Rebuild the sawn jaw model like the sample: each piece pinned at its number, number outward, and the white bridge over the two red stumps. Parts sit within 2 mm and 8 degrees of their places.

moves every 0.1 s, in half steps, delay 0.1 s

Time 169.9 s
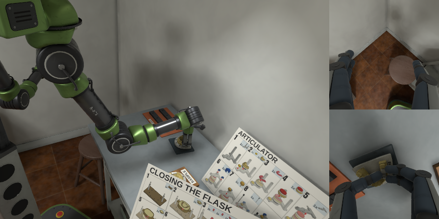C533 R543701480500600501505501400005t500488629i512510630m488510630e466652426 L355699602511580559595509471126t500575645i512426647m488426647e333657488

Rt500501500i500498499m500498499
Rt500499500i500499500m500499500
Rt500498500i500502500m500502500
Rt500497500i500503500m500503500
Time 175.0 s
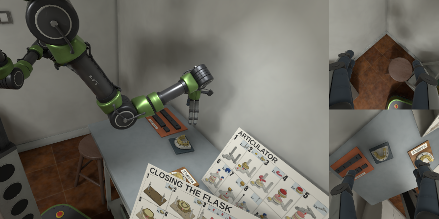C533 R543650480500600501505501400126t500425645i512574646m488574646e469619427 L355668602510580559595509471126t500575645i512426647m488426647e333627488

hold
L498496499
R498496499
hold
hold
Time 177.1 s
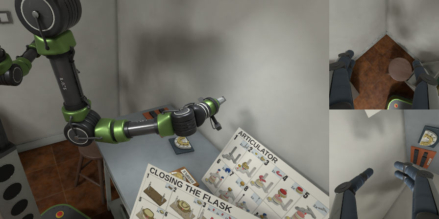C533 R559620441543541581428569503043t500469645i512529646m488529646e439628408 L355667602511580559595509471126t500575645i512426647m488426647e333625488

R541444380569552507500t500502500i500498500m500498500
R541452377567550506500t500502500i500498500m500498500
R540460379563546505500t500505499i500496499m500496499
R536468383560544506500t500501500i500499500m500499500
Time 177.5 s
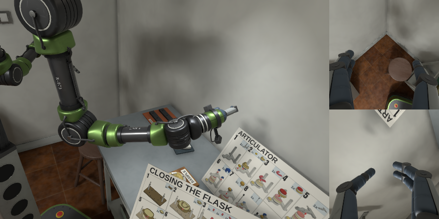C533 R566611423563514576432558545038t500472645i512527646m488527646e436628408 L355667602511580559595509471126t500575645i512426647m488426647e333625488

R532474390555540505500t500499500i500501500
R528480395553536505500t500498501i500502501m500502501
R525484400551532504500
R524486404548530505500
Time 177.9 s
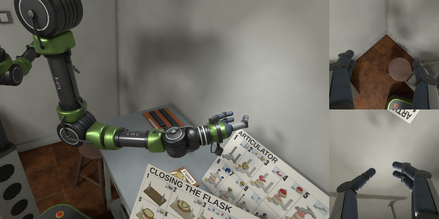C533 R571607406577495564443540572039t500472645i512527647m488527647e436628407 L355667602511580559595509471126t500575645i512426647m488426647e333625488

R523490406547530504500
R522492407547528504500
R520494406548528502500
R519496408548526502500
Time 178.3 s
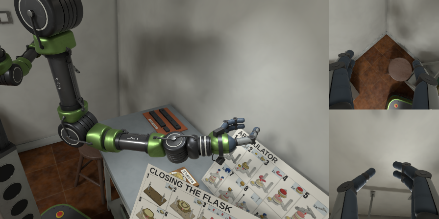C533 R575606392585483549454519587039t500472646i512528647m488527647e437628407 L355667602511580559595509471126t500575645i512426647m488426647e333625488

R517500407548526502500
R516500408548526502500
R514504407549524500500
R515504410549524500500
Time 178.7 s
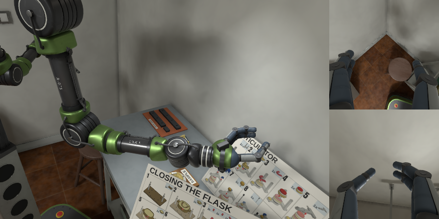C533 R577606378591472532466496594039t500472646i512528647m488527647e440628406 L355667602511580559595509471126t500575645i512426647m488426647e333625488

R512506410549524500500
R511508412549524500500
R511510412548524498500
R511512412550522496500
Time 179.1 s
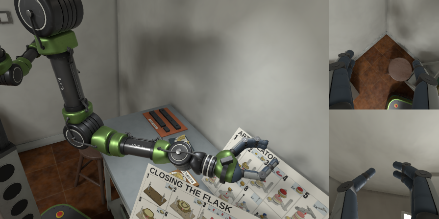C533 R579607364593466512477472593039t500472646i512528647m488527647e443628404 L355667602511580559595509471126t500575645i512426647m488426647e333625488

R510514414550522496500
R508516413552522495500
R507516411555524495500
R506518409559526493500
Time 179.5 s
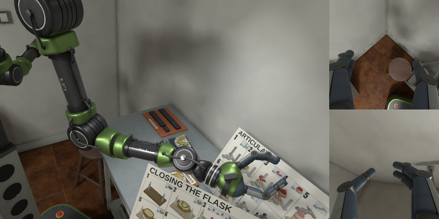C533 R581609350592463492486448584039t500472646i512528647m488527647e447627402 L355667602511580559595509471126t500575645i512426647m488426647e333625488

R505524403566528490500
R505526400569530490500
R503528409566528490500
R501522422559526490500
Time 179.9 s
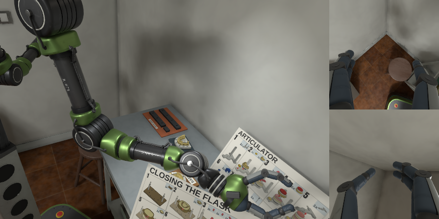C533 R582613335587465466494423563039t500472646i512528647m488527647e453625399 L355667602511580559595509471126t500575645i512426647m488426647e333625488

R501518444545518492500
R498512462531512495500
R498506479517508497500
R497502490508504499500
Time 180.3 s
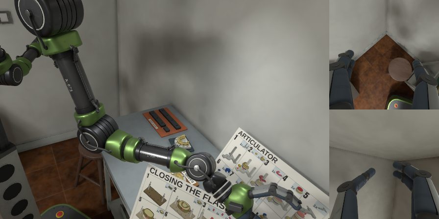C533 R582616328583470453495412548039t500472646i512528647m488527647e456624398 L355667602510580559595509471126t500575645i512426647m488426647e333625488

hold
R497498498
hold
hold
R499506487511504498500
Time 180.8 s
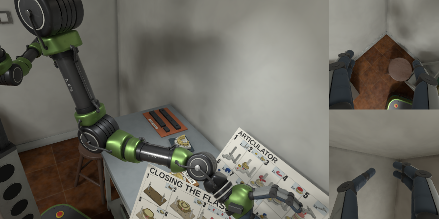C533 R582616327582470451495411546039t500472646i512528647m488527647e457624397 L355667602510580559595509471126t500575645i512426647m488426647e333625488

R501514474523510495500
R501522454543518491500
R501528440558526487500
R499534433572530485500
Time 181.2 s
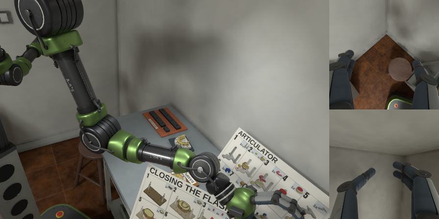C533 R582619321577477441494405530039t500472646i512528647m488527647e460623395 L355667602511580559595509471126t500575645i512426647m488426647e333625488

R498536434579534482500
R496538440582536482500
R496534450583536480500
R496532460584536481500
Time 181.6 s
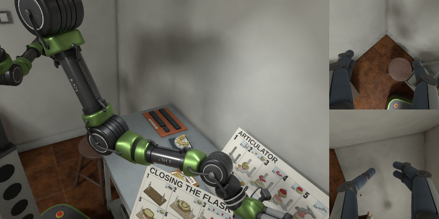C533 R582625312563498422486401491039t500472646i512528647m488527647e467619391 L355667602511580559595509471126t500575645i512426647m488426647e333625488

R496528470583536483500
R498522482585536484500
R500518493584536486500
R499510504585536487500
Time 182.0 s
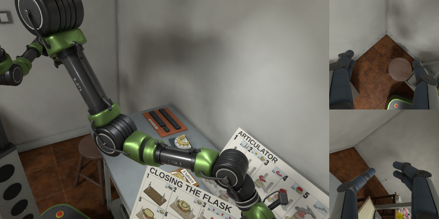C533 R581630308550525417473413458039t500472646i512528647m488527647e472616387 L355667602510580559595509471126t500575645i512426647m488426647e333625488

R498502513584534489500
R499494519577530491500
R498490520563524494500
R498490516547518496500
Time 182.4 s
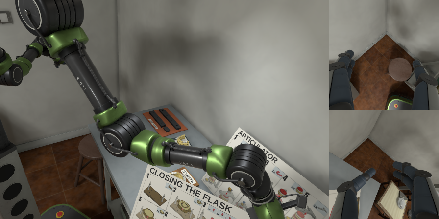C533 R581631310538559428457442430039t500472646i512528647m488527647e480609380 L355667602510580559595509471126t500575645i512426647m488426647e333625488

R497490510531510498500
R498492506518506498500
hold
hold
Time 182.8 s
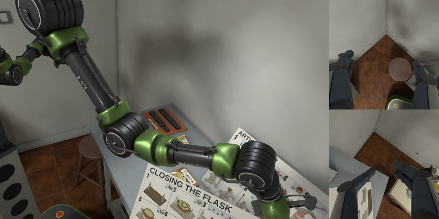C533 R581631312535567435453453425039t500472646i512528647m488528647e482606378 L355667602510580559595509471126t500575645i512426647m488426647e333625488

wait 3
R496498499
hold
hold
R496498499
B503506500
B508516500
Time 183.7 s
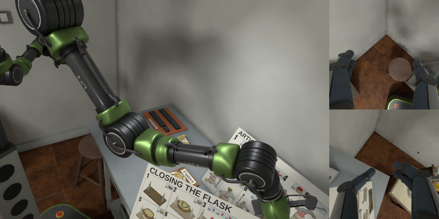C533 R581631312535568435453453425039t500472646i512528647m488528647e481606378 L355667602510580559595509471126t500575645i512426647m488426647e332625489

B515529500
B521539501
B526548501
B529554501
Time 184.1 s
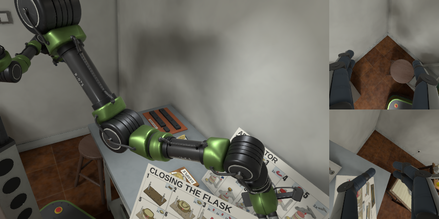C533 R574631323535568436453453425039t500472646i512528647m488528647e472607393 L347666613510580560595509472126t500575645i512426647m488426647e323625503

B531559501
B531560501
B530558501
B528554501
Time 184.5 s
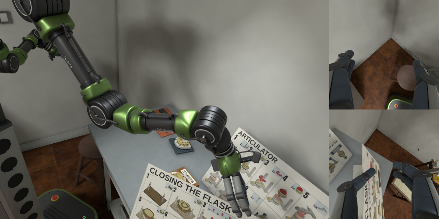C533 R560630345535568435453453425039t500472646i512528647m488528647e461607410 L333667635510580559596509472126t500575645i512426647m488426647e312625520

B525548501
B521540500
B516529500
B510518500
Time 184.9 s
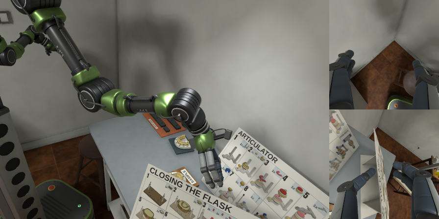C533 R547630366536567435453453425039t500472646i512528647m488528647e447606432 L319667655510580559596508472126t500575645i512426647m488426647e297625541

hold
hold
hold
hold
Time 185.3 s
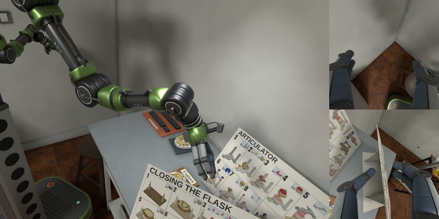C533 R545630369535568436453453425039t500472646i512528647m488528647e446606433 L318667657510580559596509472126t500575645i512426647m488426647e296625543

hold
hold
hold
hold
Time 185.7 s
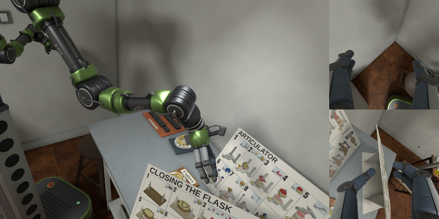C533 R546631368535568436453453425039t500472646i512528647m488528647e446607434 L318666657510580559596509472126t500575645i512426647m488426647e296625543

hold
hold
hold
hold
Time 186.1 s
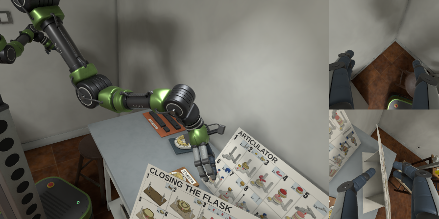C533 R546631368535568436453453425039t500472646i512528647m488528647e446606434 L318666657510580559596509472126t500575645i512426647m488426647e296625543

hold
R494504498
R495516494500498500500
R494534488500496500500
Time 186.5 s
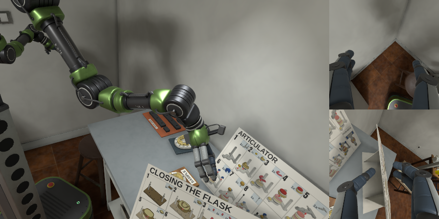C533 R545631368535568435453453425039t500472646i512528647m488528647e445607434 L318667657510580559596509472126t500575645i512426647m488426647e296625543

R493546485500494500500
R493554483500492500500
R491558481
R488558479501494498500
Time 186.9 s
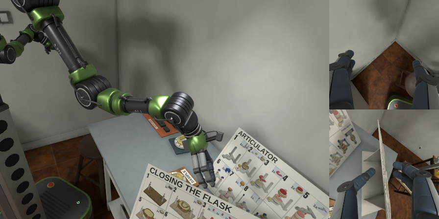C533 R545638366537568437456453424039t500472646i512528647m488528647e444607433 L318666657510580559596509472126t500575645i512426647m488426647e296625543

R485556477
R485548477
R486540478
R488530482
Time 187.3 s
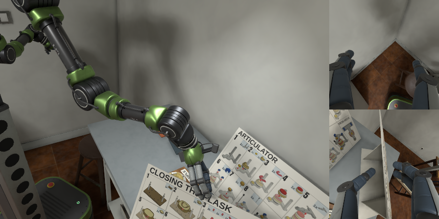C533 R543647363539568438457454423039t500472646i512528647m488528647e442608432 L318667657510580559596509472126t500575645i512426647m488426647e296625543

R492518487
hold
R495502497
hold
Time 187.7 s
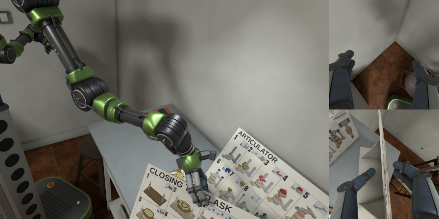C533 R543650361539568438457454423039t500472646i512528647m488528647e442608431 L318667657510580559596509472126t500575645i512426647m488426647e296625543

hold
hold
Rt500505500i500496500m500495500
Ri500495500
Rt500505500i500495500m500495500
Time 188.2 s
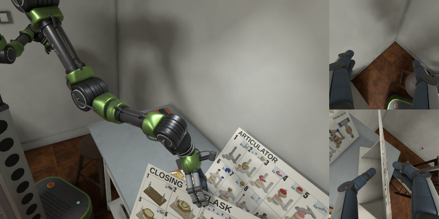C533 R542650361539568438457454423033t500475646i512525647m488524647e442608431 L318667657510580559596509472126t500575645i512426647m488426647e296625543

Rt500505500i500495500m500495500
Rt500505500i500495500m500495500
Rt500505500i500495500m500495500
Rt500505500i500495500m500495500
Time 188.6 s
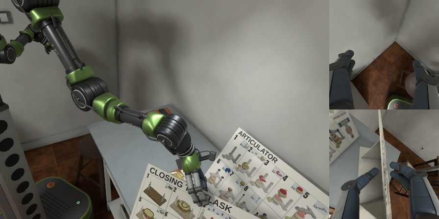C533 R542650361539568438457454423022t500481646i512519647m488519647e442608431 L318667657510580559596509472126t500575645i512426647m488426647e296625543

Rt500505500i500495500m500495500
Rt500505500i500495500m500495500
Rt500505500i500495500m500494500
Rt500505500i500495500m500494500
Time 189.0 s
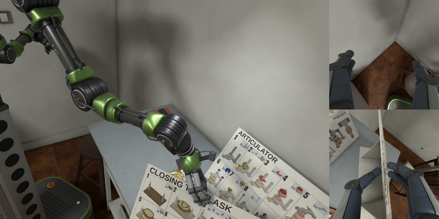C533 R542650361539568438457454423010t500486646i512514647m488513647e442608431 L318667657510580559596509472126t500575645i512426647m488426647e296625543

Rt500505500i500495500m500494500
Rt500505500i500495500m500494500
Rt500506500i500494500m500494500
Rt500500499i500494500m500499500
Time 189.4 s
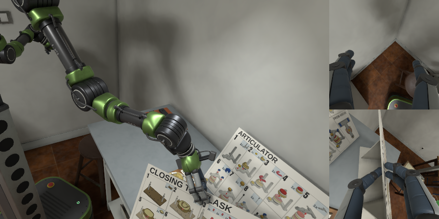C533 R542650361539568438457454423000t500491646i512508647m488508648e442608431 L318667657510580559596509472126t500575645i512426647m488426647e296625543

Rt500509495i500494497m500492496
Rt500517490i500489493m500486492
Rt500524486i500485491m500482490
Rt500523487
Rt500522488
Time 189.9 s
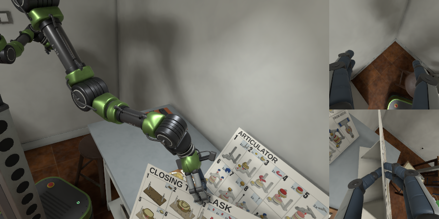C533 R543650361539568438457454423000t500492644i512506646m488507646e442608431 L318667657510580559596509472126t500575645i512426647m488426647e296625543

Rt500521488
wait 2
R493492493
R488488482498500499500
R479476463
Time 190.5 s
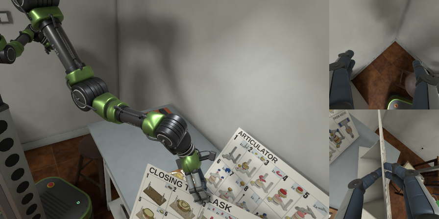C533 R542650361539568438457453423000t500492644i512506646m488507646e442608431 L318667657510580559596509472126t500575645i512426647m488426647e296625543

R470462449
R467436442
R472412450500500500500
R478390469
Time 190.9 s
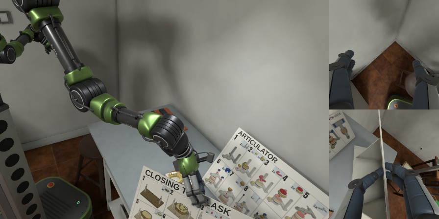C533 R539644354539567437457453423000t500493644i512508646m488506646e441607427 L318666657510580559596509472126t500575645i512426647m488426647e296625543

R481382496500502500500t500520489i500483491
R472396529500504500500
R462418561500508500500
R449448586500510500500
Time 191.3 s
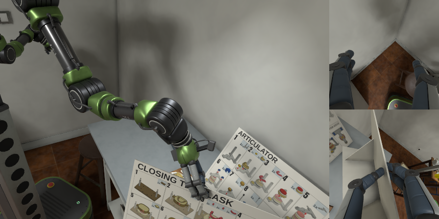C533 R535628354538567437456453423000t500493644i512508646m488507646e441607427 L318666657510580559596509472126t500575645i512426647m488426647e296625543

R443470601500512500500
R438486608500512500500
R437494610500512500500t500519491m500482491
R437498610500512500500
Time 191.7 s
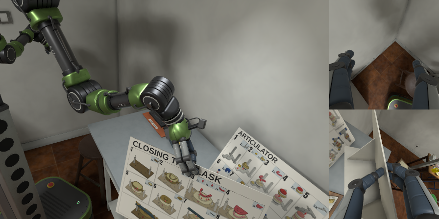C533 R528623369535567435452453426000t500493644i512508646m488507646e434615437 L318667657510580559596509472126t500575645i512426647m488426647e296625543

R437498610500512500500
R437498610500512500500
R435498608500512500500
R437498610500512500500
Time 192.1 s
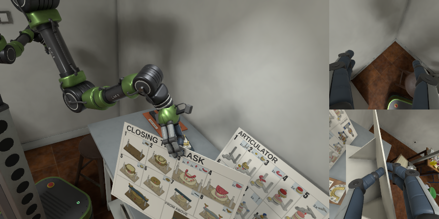C533 R519623386531567433447453429000t500493644i512508646m488507647e425621448 L318667657510580559596509472126t500575645i512426647m488426647e296625543

R437498610500512500500
R437498610500512500500
R437498610500510500500
R437498610502510501500
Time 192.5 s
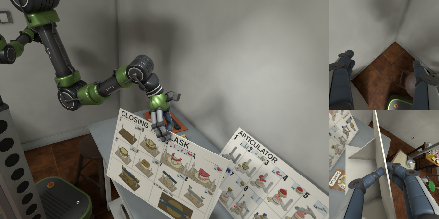C533 R510623403527567431443453432000t500493644i512508646m488507647e416625456 L318667657510580559596509472126t500575645i512426647m488426647e296625543

R438498608502512501500
R438498608500512500500
R438498608500512500500
R436498607499512502500
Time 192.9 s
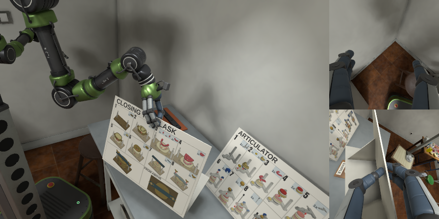C533 R501623420523567430439453436000t500493644i512508646m488507646e407628462 L318667657510580559596509472126t500575645i512426647m488426647e296625543

R438498608500512500500
R438498608500512500500
R438498608500512500500
R438498608502512501500
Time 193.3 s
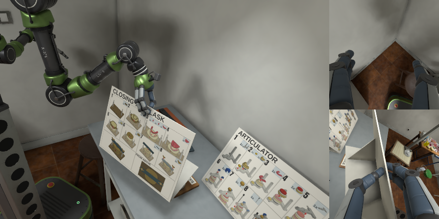C533 R492623437518567428435453440000t500493644i512508646m488507646e400628465 L318667657510580559596509472126t500575645i512426647m488426647e296625543

R438498608502510501500
R438498608502510501500
R438500608500512500500i500482491m500481490
R438502608500512500500
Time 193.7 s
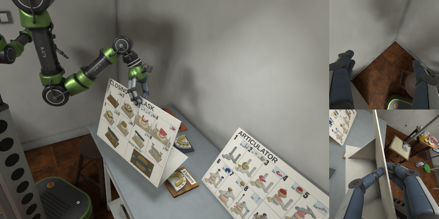C533 R483623454514567428432453443000t500493644i512508646m488507646e396629465 L318667657510580559596509472126t500575645i512426647m488426647e296625543

R440506605500512500500
R445526598502510501500
R452550584502510501500
R465580559
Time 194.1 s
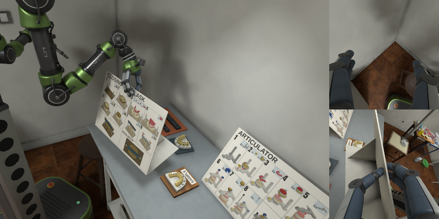C533 R474625470510567427429453447000t500493644i512508646m488507646e394629465 L318667657510580559596509472126t500575645i512426647m488426647e296625543

R483600534
R507606525
R529600528
R544580534
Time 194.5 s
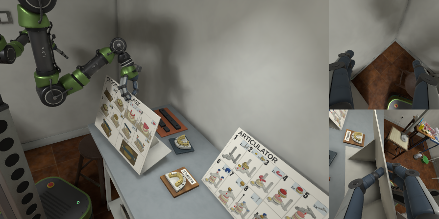C533 R472640477508567426428453449000t500493644i512508646m488507646e391629463 L318667657510580559596509472126t500575645i512426647m488426647e296625543

R551558536
R541538529
R526528516
R513514506
